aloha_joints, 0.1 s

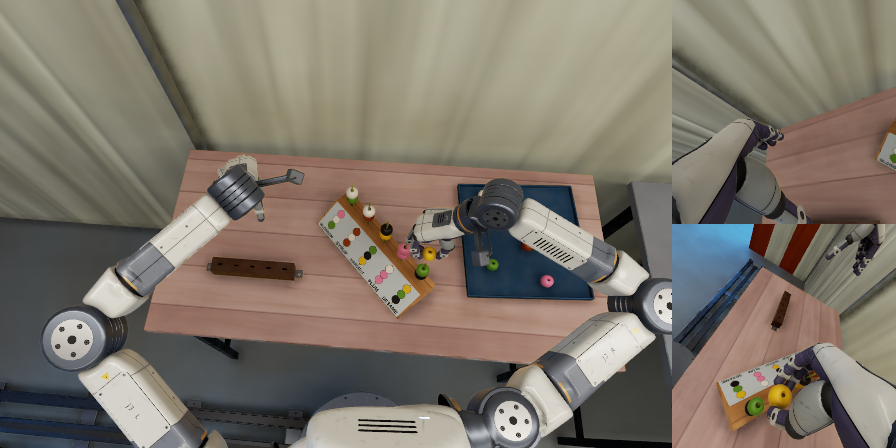R joints 91 75 -74 121 112 -74 -12, 412 -240 232, -14 -2 -99, 48 88 -9, 24, tips 15 25 124, 24 64 125, 6 63 125, -10 42 56, -22 42 51. L joints 110 31 -90 93 -105 82 -116, 615 91 306, 0 0 -100, -100 0 0, 96, tips 15 12 123, 21 -106 124, 4 -106 125, -13 -107 122, -28 -104 102. Torso joints 644. Base. Camera 128 25 1151, 40 -9 -91, -25 -97 -2
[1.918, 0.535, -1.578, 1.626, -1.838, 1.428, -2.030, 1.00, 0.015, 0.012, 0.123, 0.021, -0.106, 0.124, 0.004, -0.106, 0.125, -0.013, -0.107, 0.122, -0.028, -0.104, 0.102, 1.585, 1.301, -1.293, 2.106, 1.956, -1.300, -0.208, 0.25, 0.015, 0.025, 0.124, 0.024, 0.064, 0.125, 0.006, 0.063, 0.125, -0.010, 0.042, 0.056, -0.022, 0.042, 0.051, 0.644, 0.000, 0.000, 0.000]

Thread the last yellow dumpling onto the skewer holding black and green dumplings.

[1.918, 0.535, -1.578, 1.627, -1.838, 1.428, -2.029, 1.00, 0.015, 0.012, 0.123, 0.021, -0.106, 0.124, 0.004, -0.106, 0.125, -0.013, -0.107, 0.122, -0.028, -0.104, 0.102, 1.572, 1.314, -1.297, 2.119, 1.950, -1.285, -0.212, 0.09, 0.016, 0.035, 0.122, 0.023, 0.058, 0.124, 0.007, 0.058, 0.124, -0.010, 0.042, 0.056, -0.022, 0.042, 0.051, 0.644, 0.000, 0.000, 0.000]
